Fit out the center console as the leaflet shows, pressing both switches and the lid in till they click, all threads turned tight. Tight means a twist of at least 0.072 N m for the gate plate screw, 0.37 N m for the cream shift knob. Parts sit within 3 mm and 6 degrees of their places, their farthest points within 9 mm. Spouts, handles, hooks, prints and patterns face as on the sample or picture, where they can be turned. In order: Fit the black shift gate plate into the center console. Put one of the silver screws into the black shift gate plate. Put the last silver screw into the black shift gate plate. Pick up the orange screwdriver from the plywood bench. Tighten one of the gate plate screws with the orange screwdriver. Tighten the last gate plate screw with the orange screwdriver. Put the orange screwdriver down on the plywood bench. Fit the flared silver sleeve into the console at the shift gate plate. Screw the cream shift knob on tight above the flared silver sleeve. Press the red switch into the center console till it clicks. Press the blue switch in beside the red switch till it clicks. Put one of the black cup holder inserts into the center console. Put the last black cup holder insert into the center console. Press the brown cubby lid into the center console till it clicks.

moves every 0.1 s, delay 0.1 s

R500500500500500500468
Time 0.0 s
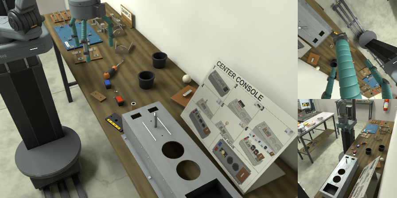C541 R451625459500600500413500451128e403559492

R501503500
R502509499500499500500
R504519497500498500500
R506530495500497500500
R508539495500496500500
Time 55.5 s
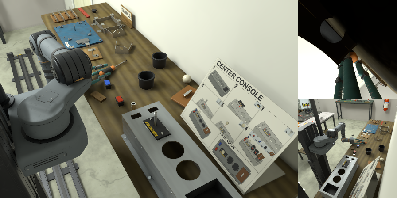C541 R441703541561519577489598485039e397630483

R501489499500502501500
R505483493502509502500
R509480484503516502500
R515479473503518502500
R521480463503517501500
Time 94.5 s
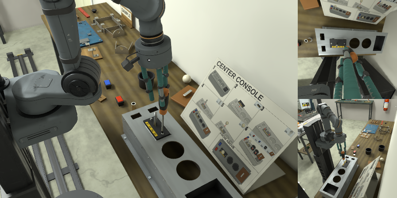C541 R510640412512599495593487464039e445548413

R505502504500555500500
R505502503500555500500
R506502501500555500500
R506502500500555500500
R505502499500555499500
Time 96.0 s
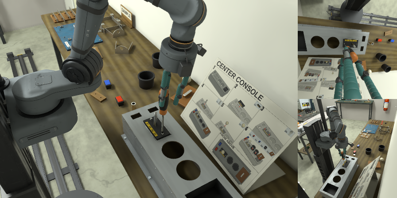C541 R516640409488599505407487533038e470552421

R496502496499555501500
R495502497499555501500
R494502498499553501500
R495502499499543501500
R497501500499531501500
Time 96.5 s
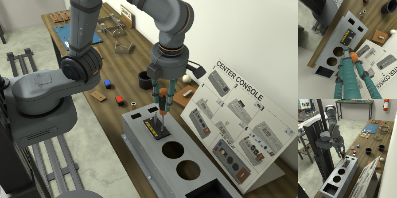C541 R513640407498599513480487597038e464551422

R499498500499517501500
R500494500499504501500
R501494499500489500500
R503498500500476500500
R505500500500462500500
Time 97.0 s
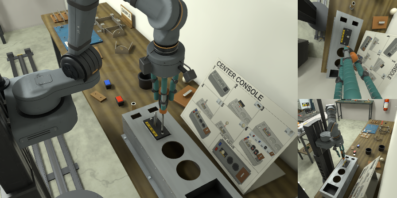C541 R513638407500599512502488599038e461550423

R506500502501452500500
R506500503501447500500
R504500504500446500500
R503500505500446500500
R503500506501446500500
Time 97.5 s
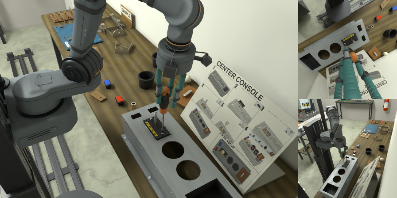C541 R515638408490599508424487564038e468552421

R502500506501446500500
R500500506501446500500
R498500506500445500500
R497500507500446500500
R497500506501446500500
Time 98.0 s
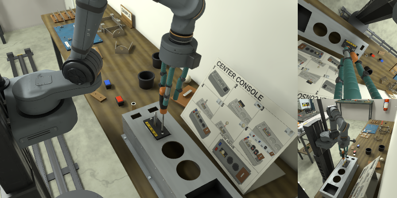C541 R516638411488599495407487467038e468551423

R496499504501446501500
R494499502501446501500
R494500502500446500500
R493500501500446500500
R493499500500446501500
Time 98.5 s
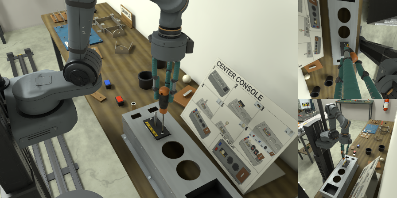C541 R514638413496599488471487405038e458549424

R494499498501446501500
R495500497501445501500
R495500496500446501500
R496500495500446501500
R497500495500445501500
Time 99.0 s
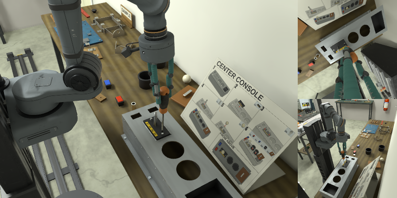C541 R510638413510599491574487434038e447548417

R498500494500448500500
R499499494500458500500
R500499496500469500500
R501500499500483500500
hold
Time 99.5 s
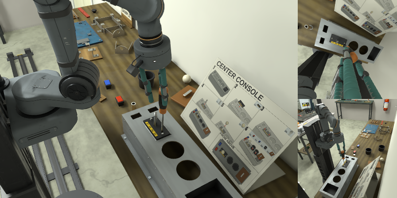C541 R509638410512599501598487513038e443548407

hold
hold
hold
hold
hold
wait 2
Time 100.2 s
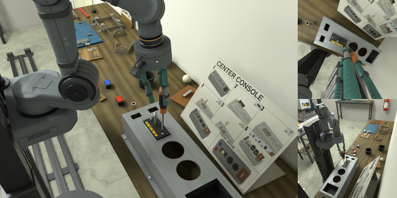C541 R509638410512599502598487518038e444548406

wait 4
R500501500
R500503499
R500505499
R500504500500502500500
R500502501500511500500
R500502503500523501500
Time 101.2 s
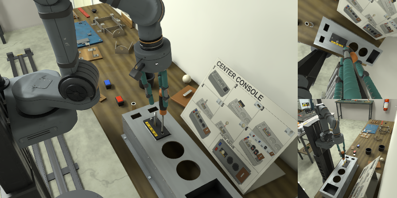C541 R509640410513599502598487514038e444548406

R501502505499538501500
R501502506499550501500
R502502505500554500500
R503502504500555500500
R504502503500555500500
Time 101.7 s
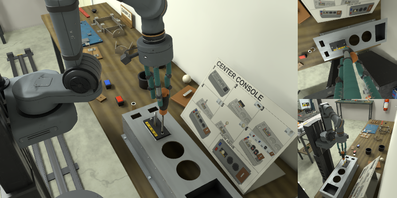C541 R510640412510599492577487438038e446548415

R505502503500555500500
R505502502500555500500
R506502501500555500500
R506502499500555500500
R505502498500555500500
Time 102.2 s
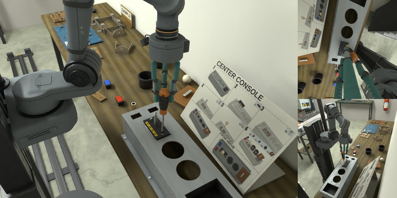C541 R513640414497599488486487402038e458549423

R504502497500555499500
R504502496500555499500
R503502495499556500500
R503502495499555500500
R501502494499555500500
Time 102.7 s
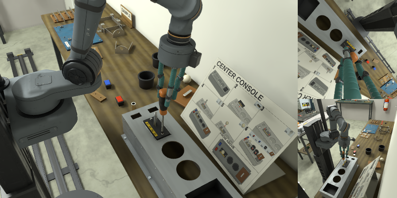C541 R516640412488599495413487453038e468551423

R500501494499555500500
R499501494499555500500
R498501494499555500500
R497501495499554500500
R496501496499554500500
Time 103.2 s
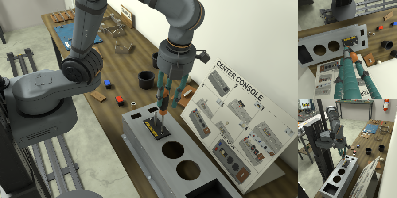C541 R515640408490599509422487561038e469552420

R495501497499554501500
R495501498499552501500
R496501499499543501500
R497501500499531501500
R499498500499516501500
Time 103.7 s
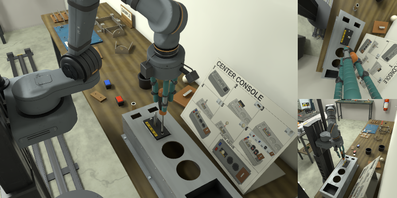C541 R512640407501599513501487599038e462550423

R500494499500503501500
R502494499500489501500
R503498500500476500500
R504500501500462500500
R506500502500451499500
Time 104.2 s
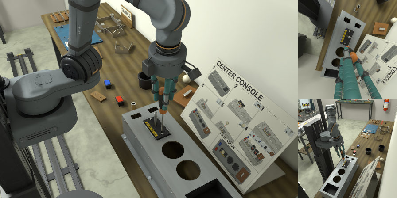C541 R513638407498599512484487598038e463550423

R506500502500446499500
R505500504501446500500
R503500505501446500500
R502500506500446500500
R501500506500446500500
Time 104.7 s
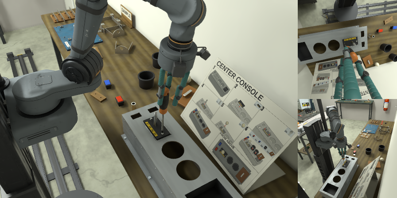C541 R516639409488599505408487537038e469552421

R500500506501446500500
R499499506501446500500
R498499506501446500500
R497500505501446500500
R496500504500446500500
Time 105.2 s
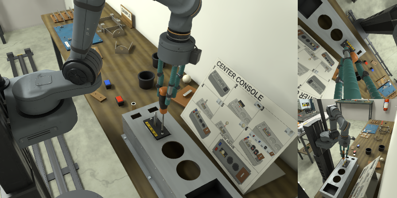C541 R515638412490599493421487440038e467551423

R495500503500446500500
R494499502501446500500
R493499501501446501500
R493500499500446501500
R494500498500446500500
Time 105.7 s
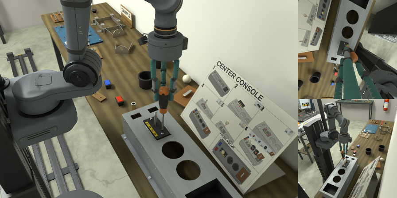C541 R512638413501599488512488402038e456548423

R495500498500446500500
R495499496500446501500
R496499495500446501500
R498500494501446501500
R498500494500448500500
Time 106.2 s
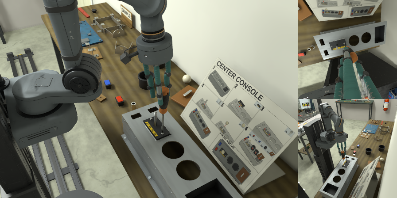C541 R510638412511599495591487461038e445548415

R499500495500457500500
R500500497500469500500
R501500499500484500500
R500500500500495500500
hold
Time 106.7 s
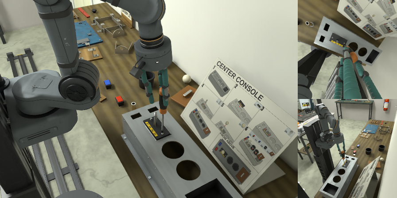C541 R510639410512599502598488518038e444548406

hold
hold
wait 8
R501501500
R502503500
R501504500
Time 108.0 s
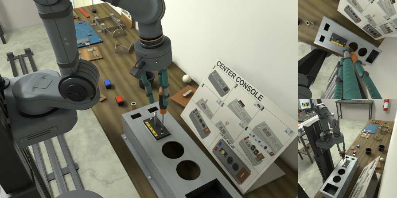C541 R510639410512599502598488518038e444548406

R500504500500502500500
R500503501500511500500
R500502502500523500500
R501502504500538500500
R501502506500550500500
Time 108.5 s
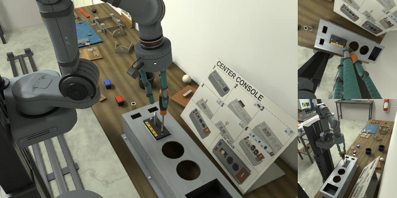C541 R510640410512599500599488500038e445548409

R503502506500554500500
R504502505500555500500
R505502504500555500500
R505502503500555500500
R505502501500555499500
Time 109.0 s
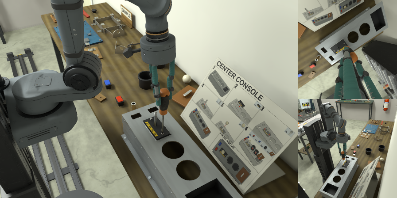C541 R511640413506599489555488417038e451548420

R505502500500554499500
R506501499500555499500
R506501498500554499500
R504501498500541499500
R498500501500484500500
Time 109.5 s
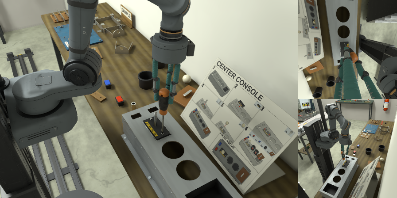C541 R514640413494599489458487410038e462549424

hold
hold
hold
hold
hold
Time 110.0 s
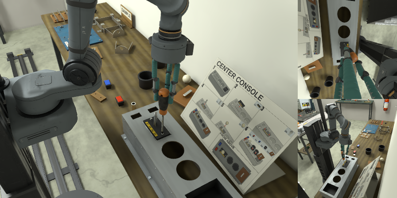C541 R514640414495599488471487405038e461549424

hold
R500495500
R499491500500498500500
R494491502500489500500
R486494504500479500500
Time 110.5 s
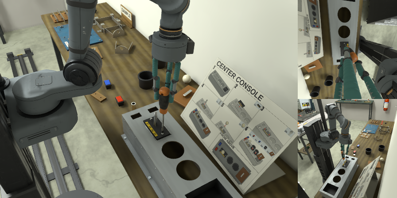C541 R514638414496599488472487405038e460549424

R479496507500465500500
R475499509500455500500
R476500510500451501500
R480499510500453501500
R489500508501464501500
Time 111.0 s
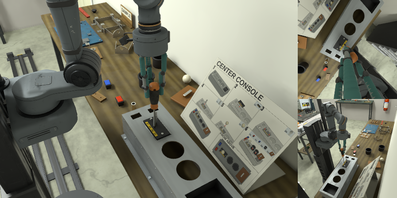C541 R504637417504599488530487406038e442548423

R495500506501477501500
R498500506500483501500e496501507
R498500506500484501500e494500524
R497500506500484500500e494500528
R497499506499481499500e494500522
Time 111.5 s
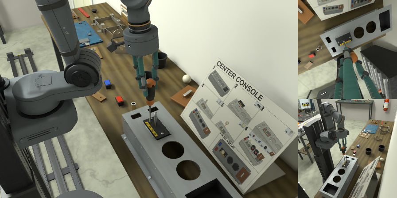C541 R499637421509599493578489438038e435550424

R499499510499469500500e495500516
R502500514500458500500e498500510
R504500514500461500500e500500505
R503500511500472500500e501499499
R502500506500485500500
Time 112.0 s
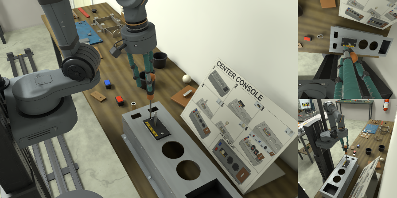C541 R499637427512599499599488492038e433549432

hold
R500499500
hold
hold
hold
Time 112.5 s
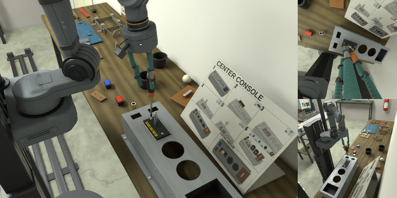C541 R500636429512599501599488505038e433549431

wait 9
R500500500
hold
hold
hold
hold
R500503500
R500506500
R500506500
R500504500
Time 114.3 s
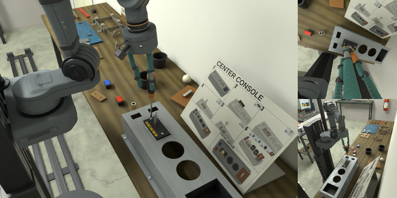C541 R500638429512599501599488505038e434549431

R500504500
R500504500500502500500
R500504501500511500500
R501504503500523500500
R502504505500538500500
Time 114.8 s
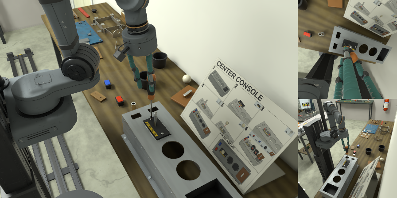C541 R500639429512599500599488498038e434549432

R502504505500549500500
R503504505500554500500
R504504504501555499500
R505504502501555499500
R505503502501555499500
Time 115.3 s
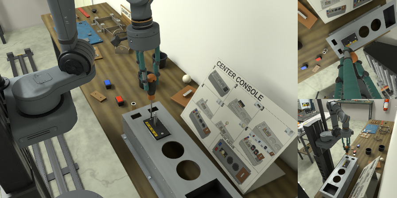C541 R501639431507599490561488422038e439548439

R506503501500555499500
R506503500500555499500
R506503498500555499500
R506503497501555499500
R505503496500555499500
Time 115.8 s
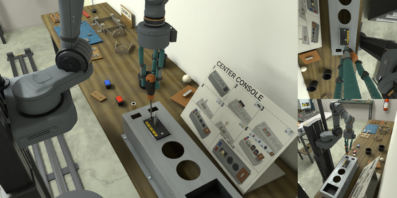C541 R504639432495599488464487408038e451549441

R504503496500554499500
R503503495499555499500
R502503495499555499500
R501503494499555499500
R500503494499555499500
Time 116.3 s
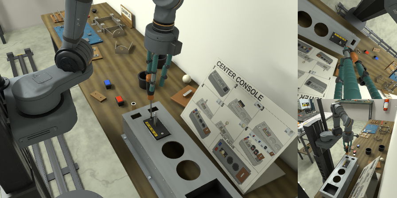C541 R505639429488599498402488485038e458551438

R499503494499555500500
R498503495499554500500
R497503496499554500500
R496503496499555500500
R496503497499555500500
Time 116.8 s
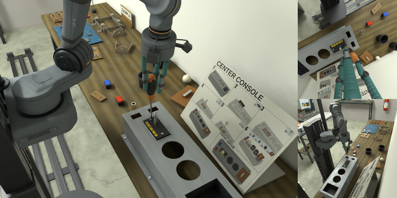C541 R504639427493599510437488577038e456551436

R496503499499553501500
R497503500499543501500
R498502500499531501500
R499499500499517501500
R500495500500504500500
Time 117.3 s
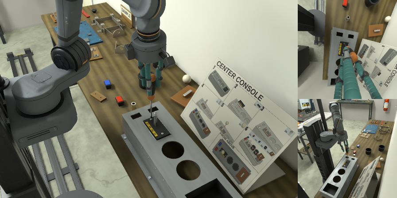C541 R502639426503599512517488598038e448550439

R501495499500489500500
R502498499500476500500
R504500500500462500500
R506500501500451500500
R505500502499447500500
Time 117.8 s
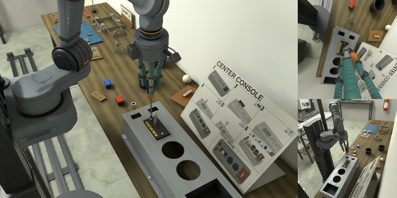C541 R503638426499599512487488598038e451550438

R504500503500446500500
R503500505500446500500
R503500505500446500500
R502500505501446499500e503502506
R501500505501446500500
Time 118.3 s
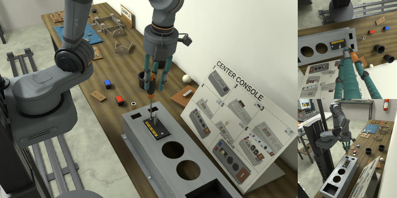C541 R505638428489599504409488539038e458551437

R499499505500446500500
R498499505500446500500
R497500504500446500500
R496500504500446500500
R496500504500446500500
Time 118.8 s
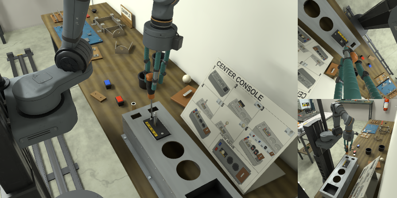C541 R505638430491599492420488441038e455550441

R495500503500446500500
R495500501500446501500
R495499500500446501500
R495499499500446501500
R495500498500446500500
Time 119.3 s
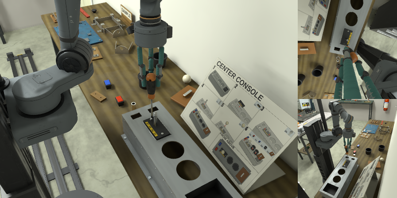C541 R503638432501599488499488401038e444548441

R495500497500445500500
R496500496499445501500
R497500495499445501500e489502491
R498500495500448501500
R499500496500458500500
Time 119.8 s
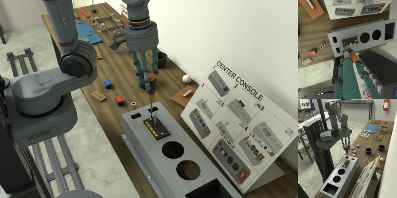C541 R500638430512599495590487459038e435549436

R500500497500469500500
R500500498499483500500
hold
hold
hold
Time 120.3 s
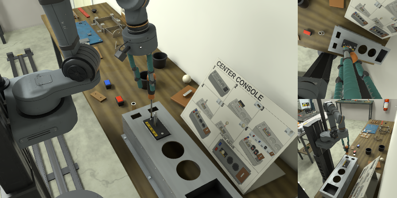C541 R500638428512599501599488506038e434549432

hold
hold
hold
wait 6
R500501500
R500503500
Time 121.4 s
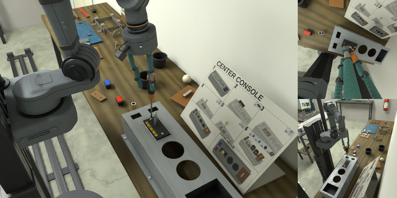C541 R500638428513599500599487506038e434549432

R500504500
R500504500500502500500
R500503501500512500500
R500503502500524500500
R501503504500538500500
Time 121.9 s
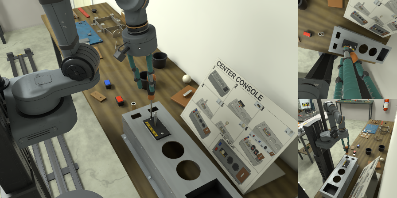C541 R500639429513599500599487498038e434549432

R502502505500549500500
R503502505500553500500
R504502504501554500500
R505502503501555500500
R505502502501555500500
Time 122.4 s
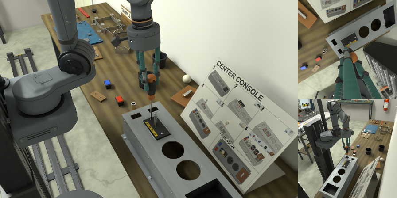C541 R501639431507599490561488422038e439548439

R505502501500555500500
R505502500500555499500
R505502499500555499500
R505502498500555499500
R505502497500555500500
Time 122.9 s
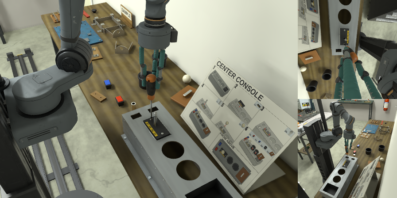C541 R504639432495599488464487408038e451549441

R504502496500555500500
R503502495500555499500
R502502494500555499500
R501502494500555500500
R500502495500555500500
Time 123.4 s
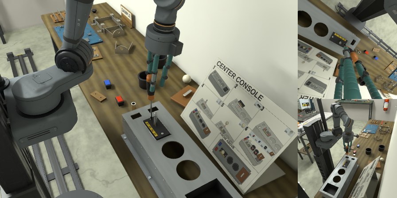C541 R506639429487599499402487485038e459551438

R499502495499555500500
R498502496499554500500
R497502496499555500500
R496502496499555500500
R496502497500555500500
